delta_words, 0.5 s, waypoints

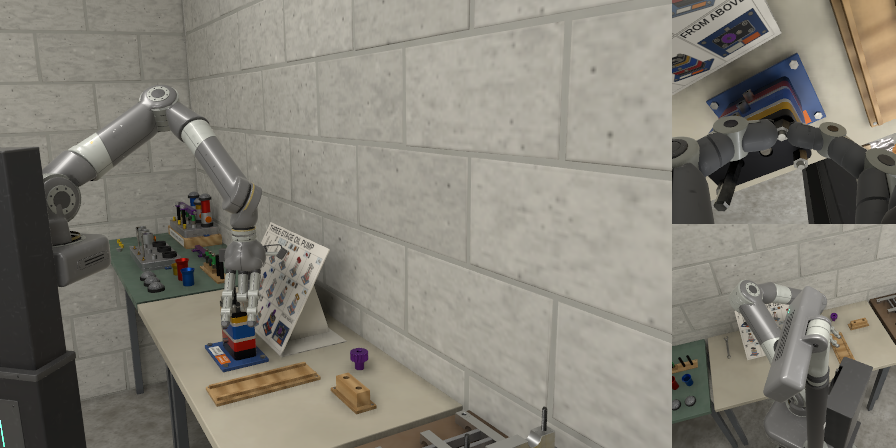R -235 505 1419, 0 100 0, -5 0 -100, 7, tips 0 -18 157, 30 119 161, 0 12 159, -30 120 161. Base. Camera 645, -1 21 98, 100 3 0

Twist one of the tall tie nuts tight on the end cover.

R left 1 near 1 cw 19 close 7t500513493i500485510m500479487r500489508 B500500500
